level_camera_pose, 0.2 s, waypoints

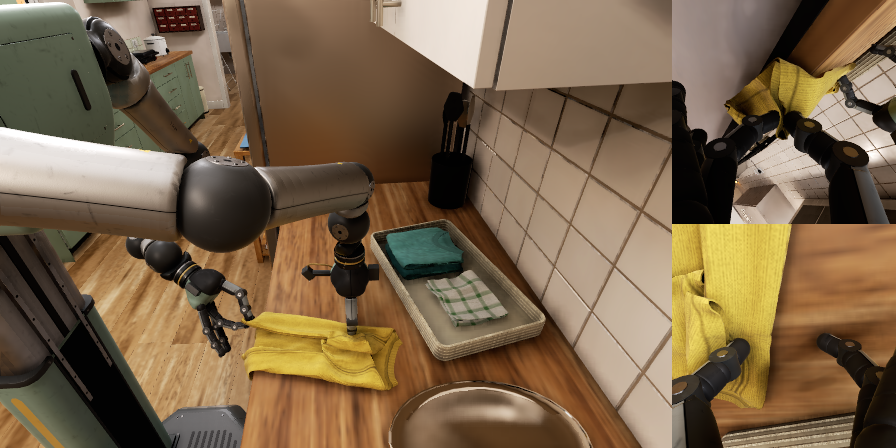R 7 591 539, -1 100 -4, -2 4 100, 58, tips 0 -39 145, 23 100 131, 0 36 147, -23 102 129. L -225 594 541, 79 44 -42, 61 -66 45, 0, tips 0 8 146, 23 -85 142, 0 -9 148, -23 -78 145. Base. Camera 1524, -2 55 84, 100 4 0
R502648385499600496498504600058t500500500i500500500m500500500r500500500 L444648385579544458561434545000t500500500i500500500m500500500r500500500 B500500500

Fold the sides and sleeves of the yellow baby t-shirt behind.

R502648384499600496498504600064t500498500i500503498m500503500r500501500 Lt500489495m500515493
